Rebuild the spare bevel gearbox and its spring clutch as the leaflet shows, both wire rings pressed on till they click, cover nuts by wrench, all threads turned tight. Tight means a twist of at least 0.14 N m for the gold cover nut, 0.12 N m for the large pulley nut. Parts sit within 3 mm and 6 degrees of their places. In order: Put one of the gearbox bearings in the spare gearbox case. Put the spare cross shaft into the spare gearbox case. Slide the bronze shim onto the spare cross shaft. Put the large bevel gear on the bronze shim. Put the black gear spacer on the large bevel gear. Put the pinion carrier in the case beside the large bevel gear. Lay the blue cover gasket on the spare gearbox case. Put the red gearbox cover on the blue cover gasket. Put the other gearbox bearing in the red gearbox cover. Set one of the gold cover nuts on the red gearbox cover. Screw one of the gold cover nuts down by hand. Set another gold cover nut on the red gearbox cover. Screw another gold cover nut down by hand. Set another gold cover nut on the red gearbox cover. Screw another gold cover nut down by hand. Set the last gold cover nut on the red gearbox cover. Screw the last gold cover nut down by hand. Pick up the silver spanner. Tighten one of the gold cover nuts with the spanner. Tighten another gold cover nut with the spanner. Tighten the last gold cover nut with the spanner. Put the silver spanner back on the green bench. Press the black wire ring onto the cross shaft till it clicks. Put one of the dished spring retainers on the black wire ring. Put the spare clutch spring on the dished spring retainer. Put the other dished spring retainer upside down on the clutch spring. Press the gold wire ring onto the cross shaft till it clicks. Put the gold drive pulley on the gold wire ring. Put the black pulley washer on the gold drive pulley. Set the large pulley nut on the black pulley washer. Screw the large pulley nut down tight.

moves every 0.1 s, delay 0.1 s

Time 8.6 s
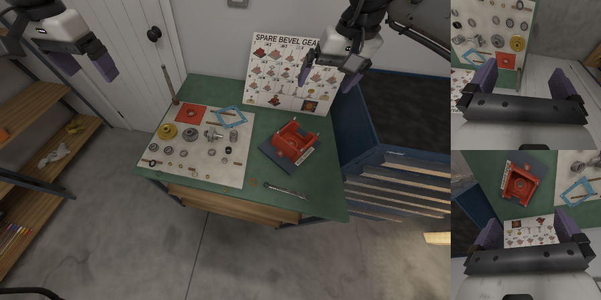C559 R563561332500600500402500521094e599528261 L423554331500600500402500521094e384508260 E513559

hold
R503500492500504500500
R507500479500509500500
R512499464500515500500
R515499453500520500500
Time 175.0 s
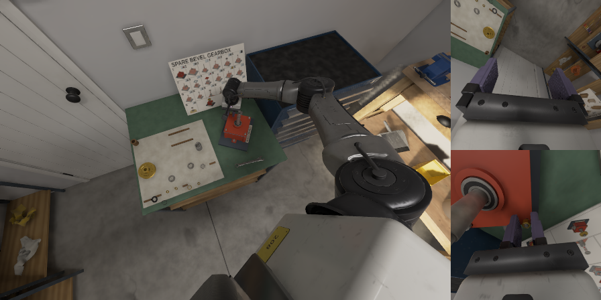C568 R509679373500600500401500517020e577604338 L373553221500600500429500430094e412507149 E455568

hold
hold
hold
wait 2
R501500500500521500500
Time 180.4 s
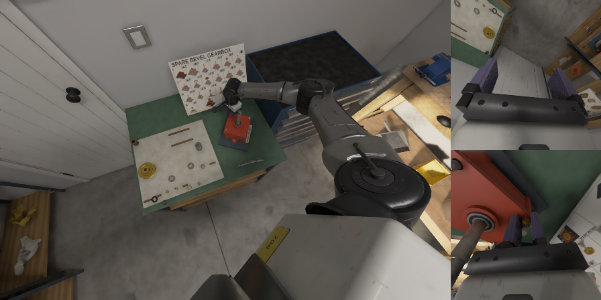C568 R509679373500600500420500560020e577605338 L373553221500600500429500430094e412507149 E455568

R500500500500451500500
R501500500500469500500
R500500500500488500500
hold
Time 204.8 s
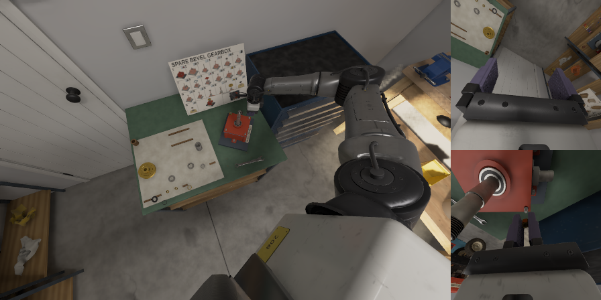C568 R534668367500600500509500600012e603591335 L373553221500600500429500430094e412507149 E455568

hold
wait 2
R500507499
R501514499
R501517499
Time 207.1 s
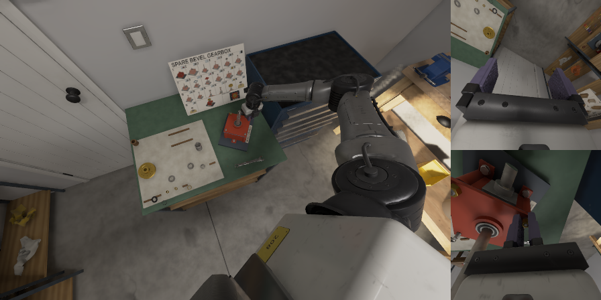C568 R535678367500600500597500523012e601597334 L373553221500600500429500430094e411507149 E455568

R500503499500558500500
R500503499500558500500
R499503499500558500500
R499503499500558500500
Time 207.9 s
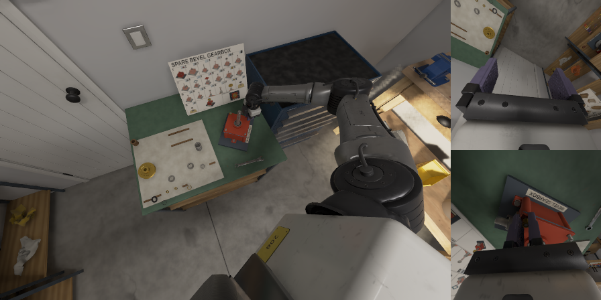C568 R535678367500600500520500402012e601599333 L373553221500600500429500430094e411507149 E455568

hold
hold
hold
hold
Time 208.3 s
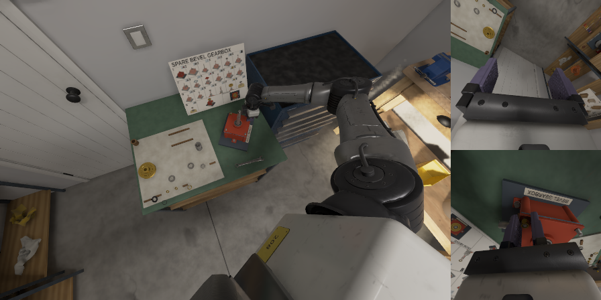C568 R535679366500600500515500401020e601599333 L373553221500600500429500430094e412507149 E455568

hold
R501500501500497500500
R501500501500479500500
R500500501500458500500
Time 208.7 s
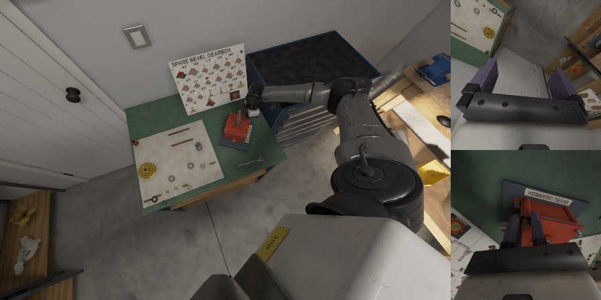C568 R535679367500600500526500403020e601599333 L373553221500600500429500430094e412507149 E455568

R500500500500447500500
R500500500500446500500
R500500500500446500500
R500500500500446500500
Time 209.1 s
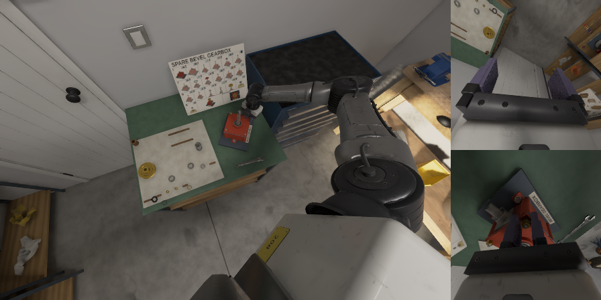C568 R535679367500600500586500448020e601598333 L373553221500600500429500430094e412507149 E455568

R500499500500445500500
R500499500500445500500
R500500500500446500500
R501501500500446500500
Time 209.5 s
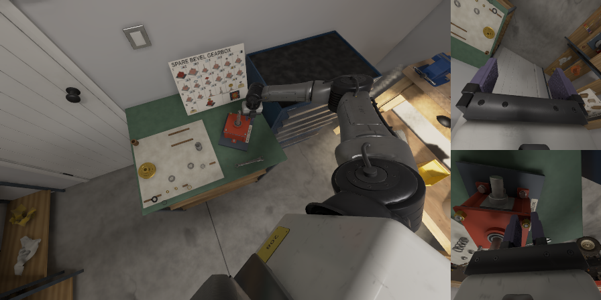C568 R535679367500600500597500524020e601597334 L373553221500600500429500430094e412507149 E455568

R501500500500445500500
R500500500500446500500
R499500500500446500500e499495502
R500500500500446500500
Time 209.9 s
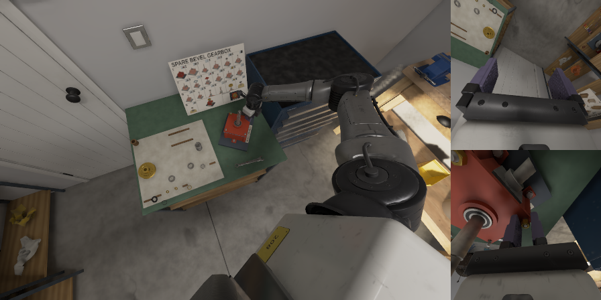C568 R535679366500600500551500586020e600596334 L373553221500600500429500430094e412507149 E455568

R500500501500446500500
R501500500500449500500
R500500500500467500500
R500500500500487500500
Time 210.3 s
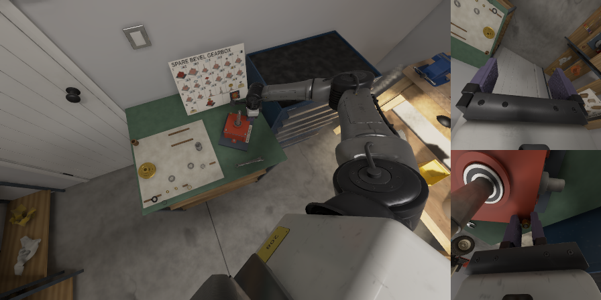C568 R535679367500600500487500599020e600595335 L373553221500600500429500430094e412507149 E455568

hold
R499500500500500500487
R500500500
hold
hold
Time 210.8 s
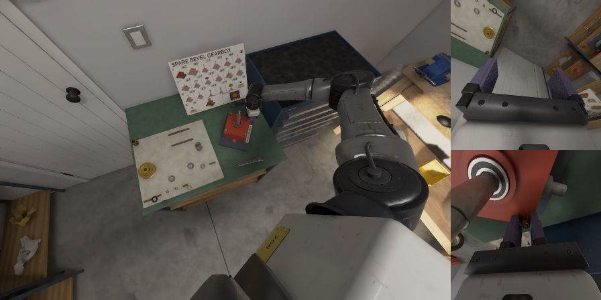C568 R535679367500600500485500599017e600595335 L373553221500600500429500430094e412507149 E455568

hold
hold
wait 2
R500500500500522500500
R500500500500544500500
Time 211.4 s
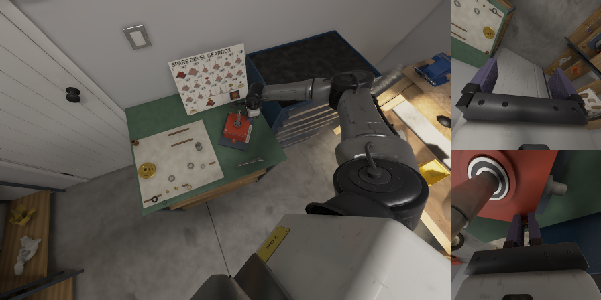C568 R535679367500600500488500599012e600595335 L373553221500600500429500430094e412507149 E455568

R500500500500554500500
R500500500500554500500
R500500500500554500500e500500500
R500500500500555500500
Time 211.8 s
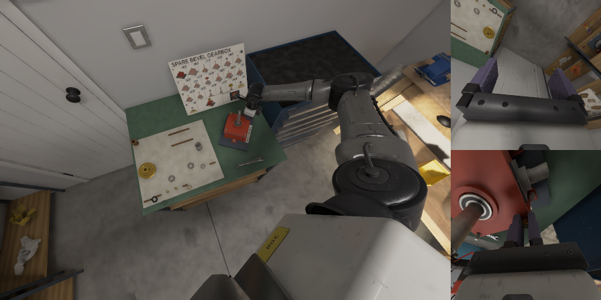C568 R535679367500600500560500580012e600596334 L373553221500600500429500430094e412507149 E455568

R500500500500554500500
R500500500500554500500
R500499500500554500500
R500499500500555500500
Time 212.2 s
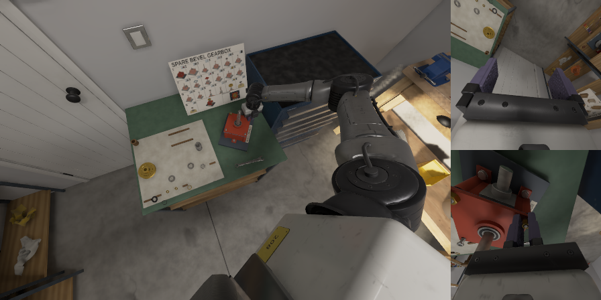C568 R535679367500600500599500514012e601597334 L373553221500600500429500430094e412507149 E455568

R500499500500555500500
R500499500500554500500
R500499500500554500500e500500500
R500499500500554500500
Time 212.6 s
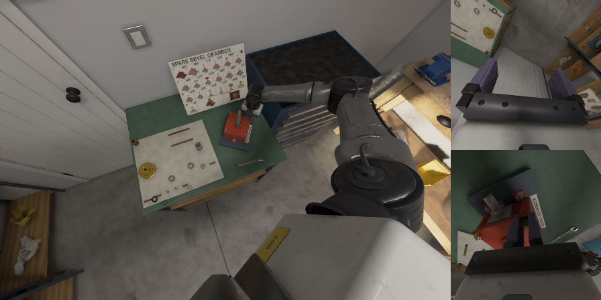C568 R535679367500600500580500440012e601599333 L373553221500600500429500430094e412507149 E455568

R500499500500554500500
R500499500500551500510
R500499500500533500508
hold
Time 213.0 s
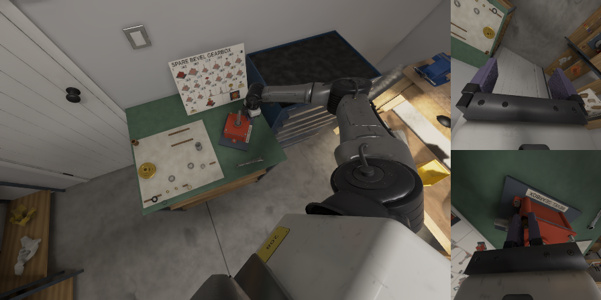C568 R535679367500600500519500402012e601600333 L373553221500600500429500430094e412507149 E455568

hold
hold
R501500500500500500500
R500501500500497500500
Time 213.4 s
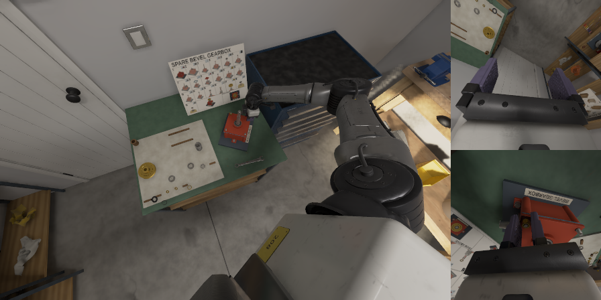C568 R535679367500600500515500401020e601600333 L373553221500600500429500430094e412507149 E455568

R500500500500478500500
R500500500500458500500
R500500500500448500500
R500500500500446500500
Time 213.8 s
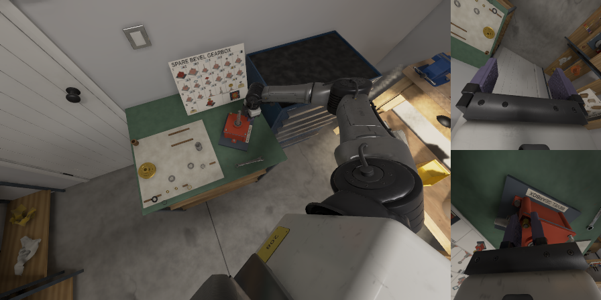C568 R535679367500600500551500414020e601599333 L373553221500600500429500430094e412507149 E455568

R500500500500445500500
R500500500500446500500
R500500500500446500500e499493503
R500500500500446500500
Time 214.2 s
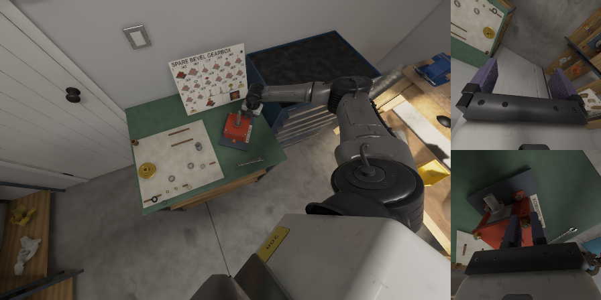C568 R535679367500600500597500476020e601598334 L373553221500600500429500430094e412507149 E455568

R500499501500446500500
R500500500500446500500
R500500500500445500500
R500500500500445500500
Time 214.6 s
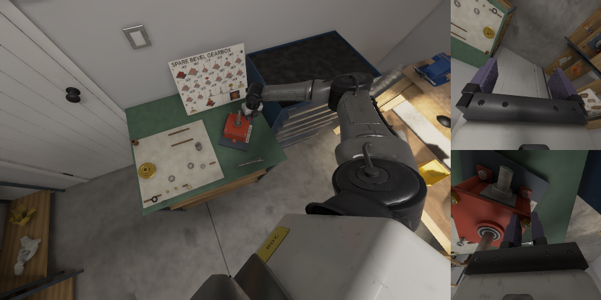C568 R535679367500600500586500551020e600596334 L373553221500600500429500430094e412507149 E455568

R500500500500446500500
R500500500500446500500
R500500500500446500500
R501500500500449500500
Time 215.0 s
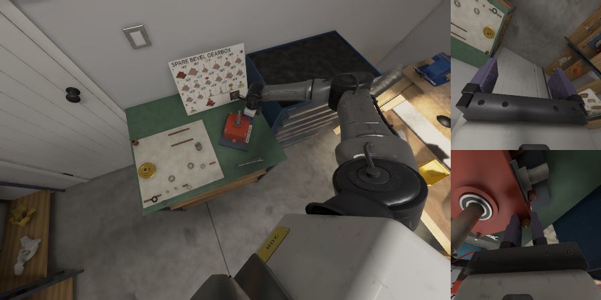C568 R535679367500600500524500597020e600596335 L373553221500600500429500430094e412507149 E455568

R501500500500468500500
R500500500500488500500
R499500500500498500500
R500500500500500500487
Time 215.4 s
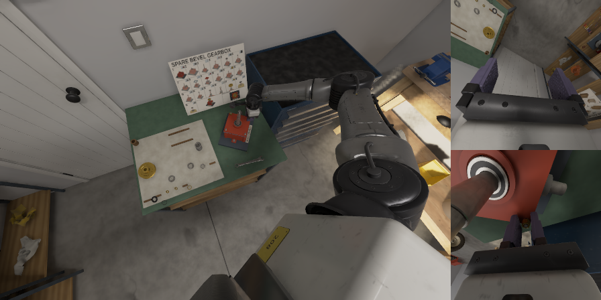C568 R535679367500600500486500599020e600595335 L373553221500600500429500430094e412507149 E455568

hold
hold
hold
hold
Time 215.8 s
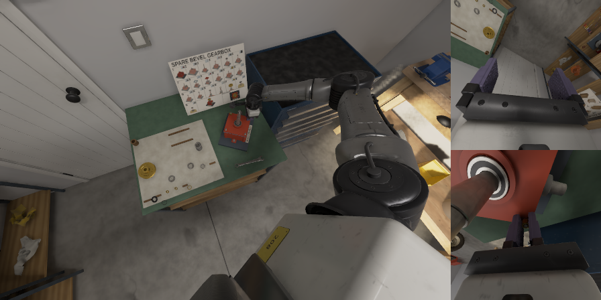C568 R535679367500600500486500599012e600595335 L373553221500600500429500430094e412507149 E455568

hold
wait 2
R499500500500522500500
R500500500500543500500
R500500500500554500500e500500500
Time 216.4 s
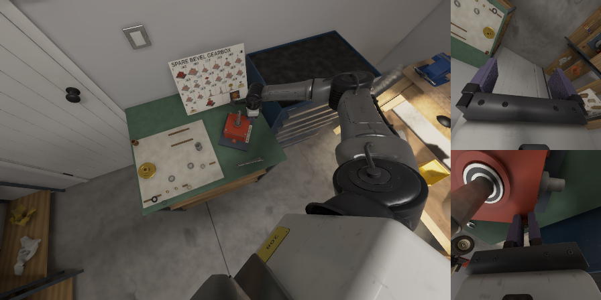C568 R535679367500600500516500599012e600596334 L373553221500600500429500430094e412507149 E455568

R500500500500554500500
R500500500500554500500
R500500500500554500500
R500500501500554500500
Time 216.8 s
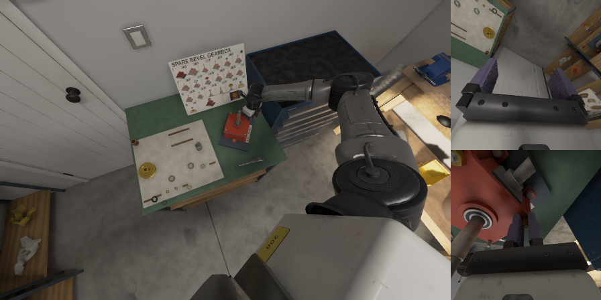C568 R535679366500600500580500560012e600596334 L373553221500600500429500430094e412507149 E455568

R500500501500555500500
R500499501500555500500
R500499501500555500500
R500499501500554500500
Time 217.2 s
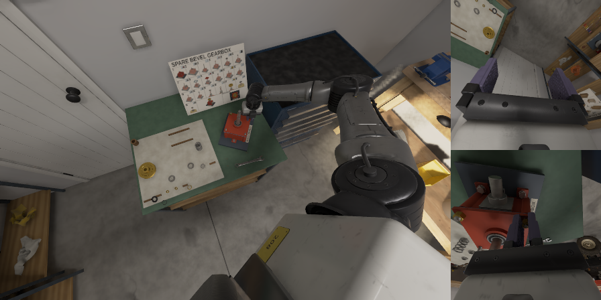C568 R535679366500600500599500484012e601598333 L373553221500600500429500430094e412507149 E455568

R500499501500554500500e500500500
R500499501500555500500
R501499501500554500500
R501499501500554500500
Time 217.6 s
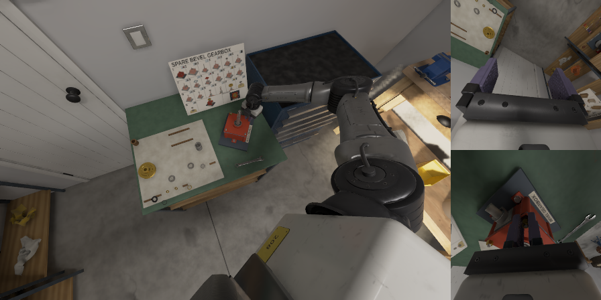C568 R535679367500600500559500419012e601599333 L373553221500600500429500430094e412507149 E455568

R501499501500551500510
R501499500500532500508
R501499500500513499500
hold
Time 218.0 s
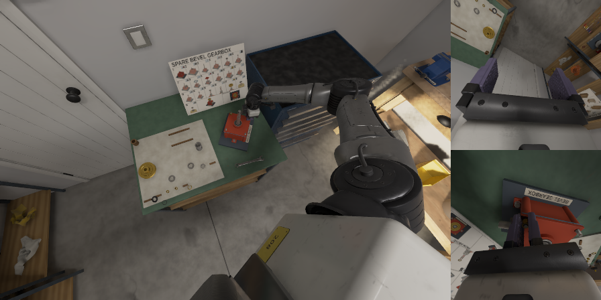C568 R535679367500600500514500401012e601600333 L373553221500600500429500430094e412507149 E455568

hold
R501499500500499500500
hold
hold
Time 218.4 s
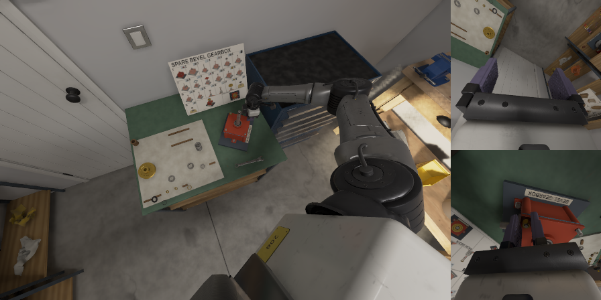C568 R535679367500600500514500401020e601600332 L373553221500600500429500430094e412507149 E455568

R500501500500496500500
R500500500500478500500
R500500500500459500500
R500500500500448500500
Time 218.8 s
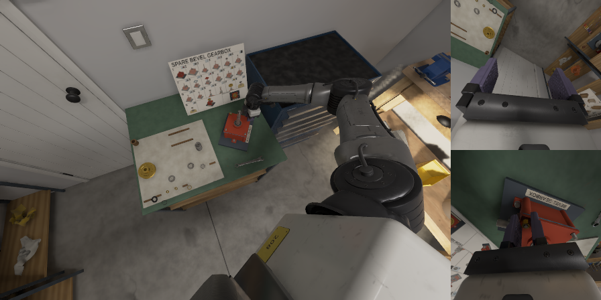C568 R535679367500600500543500410020e601599333 L373553221500600500429500430094e412507149 E455568

R500500500500446500500
R500500500500446500500e498494503
R499500500500445500500
R500499501500445500500
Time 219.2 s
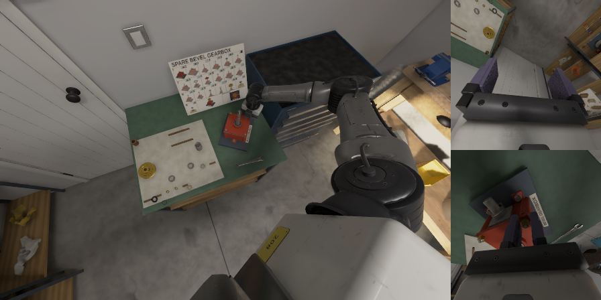C568 R535679367500600500594500466020e601598334 L373553221500600500429500430094e412507149 E455568

R500500500500446500500
R500500500500446500500
R500500500500446500500
R500500500500446500500
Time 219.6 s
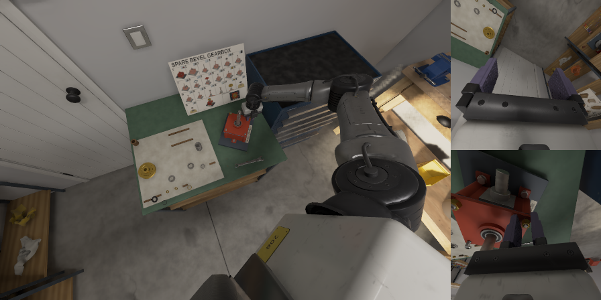C568 R535679367500600500590500543020e600597334 L373553221500600500429500430094e411507149 E455568

R500500500500445500500
R500500500500446500500
R500500500500446500500
R500500500500446500500
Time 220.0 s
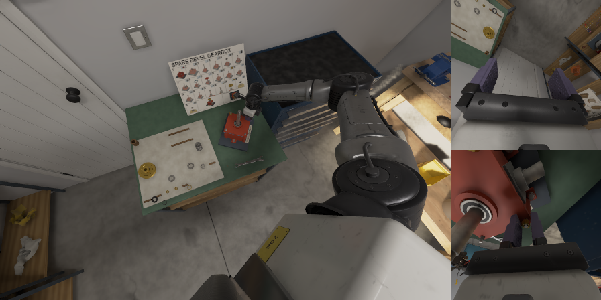C568 R535679367500600500534500594020e600596334 L373553221500600500429500430094e412507149 E455568

R500500500500449500500
R500500500500467500500
hold
R501500500500498500500
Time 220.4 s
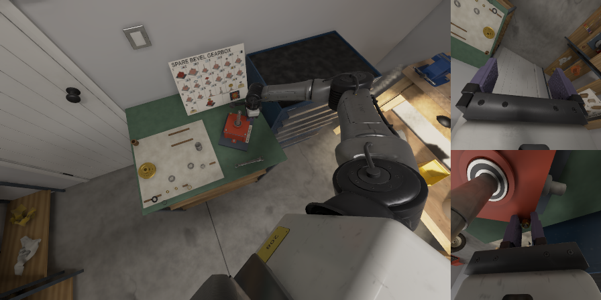C568 R535679367500600500486500599020e600596335 L373553221500600500429500430094e411507149 E455568

R501500500500500500488
hold
hold
hold
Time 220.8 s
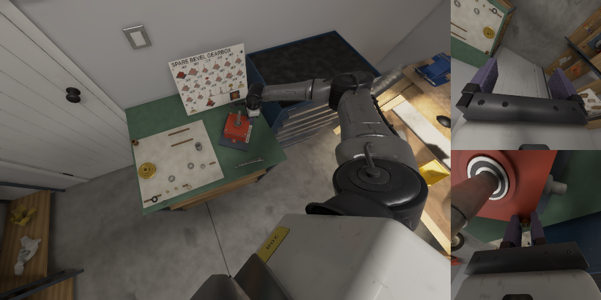C568 R535679367500600500486500599014e600596334 L373553221500600500429500430094e411507149 E455568

hold
hold
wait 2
R500500500500522500500e498498502
R500500500500543500500
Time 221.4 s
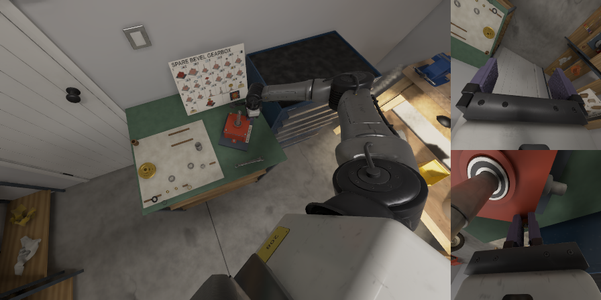C568 R535679367500600500497500600012e600595335 L373553221500600500429500430094e411507149 E455568

R500500500500553500500
R500500500500554500500
R500500500500555500500
R500500500500555500500
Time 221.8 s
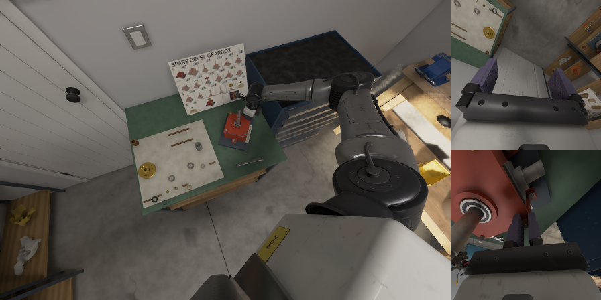C568 R535679367500600500568500574012e600596334 L373553221500600500429500430094e412507149 E455568

R500500500500554500500
R500500501500554500500
R500499501500555500500
R500499501500555500500
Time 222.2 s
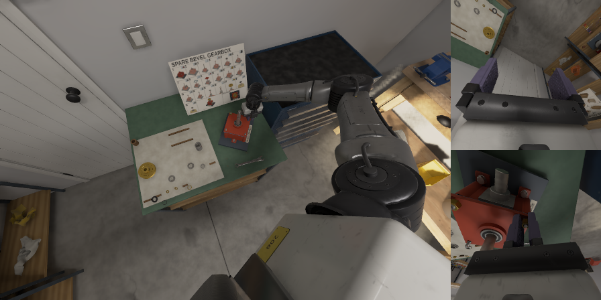C568 R535679366500600500600500504012e601598334 L373553221500600500429500430094e412507149 E455568

R500499501500554500500e500500500
R500499501500554500500
R500499501500554500500
R500499501500554500500
